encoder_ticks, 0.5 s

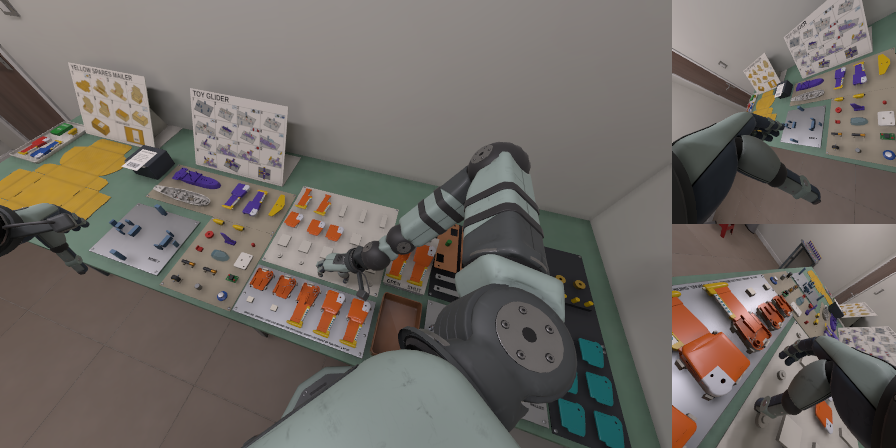R joints 96 56 27 122 -9 26 -96, 380 -192 53, 3 3 -100, 78 63 4, 60, tips 13 3 105, 20 76 106, 5 76 105, -8 34 55. L joints 158 28 28 113 39 -9 -16, 520 213 389, 0 0 -100, -100 0 0, 81, tips 13 10 103, 18 -89 104, 3 -89 105, -11 -90 102. Torso joints 827. Base. Head -31 54. Camera 116 -39 748, 50 -30 -81, -52 -85 0
3143,2683,2354,3442,1951,2346,957,60,13,3,105,20,76,106,5,76,105,-8,34,55,3843,2368,2366,3335,2487,1943,1867,81,13,10,103,18,-89,104,3,-89,105,-11,-90,102,827,0,0,2048,1690,2666

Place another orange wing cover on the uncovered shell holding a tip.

3181,2634,2366,3176,2002,2076,1053,60,13,3,105,20,76,106,5,75,105,-8,34,55,3843,2368,2366,3336,2487,1943,1867,81,13,10,103,18,-89,104,3,-89,105,-11,-90,102,828,0,0,2048,1691,2666
